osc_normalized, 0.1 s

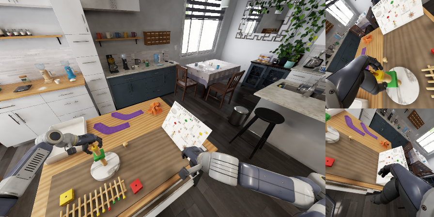R 364 -121 1192, 0 0 -100, 97 26 0, 70, tips 15 5 125, 24 90 126, 6 89 125, -10 40 66, -22 39 60. L 498 413 1109, -1 0 -100, -83 56 0, 39, tips 17 -19 124, 24 -73 125, 6 -73 125, -10 -42 59, -22 -40 54. Base. Head 0 37. Camera 121 2 1706, 79 0 -61, 0 -100 0

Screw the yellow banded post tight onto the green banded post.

[0.000, 0.000, 0.000, 0.000, 0.000, 0.000, -0.45, 0.000, 0.000, 0.000, 0.000, 0.000, 0.000, 0.000, 0.000, 0.000, 0.000, 0.000, 0.000, 0.000, 0.000, 0.000, -0.002, 0.001, 0.003, 0.002, 0.002, 0.153, 0.23, -0.001, -0.018, 0.001, -0.003, 0.013, 0.003, 0.000, 0.013, 0.003, 0.000, 0.004, 0.009, 0.003, 0.005, 0.014, 0.000, 0.000, 0.000, 0.000, 0.000]
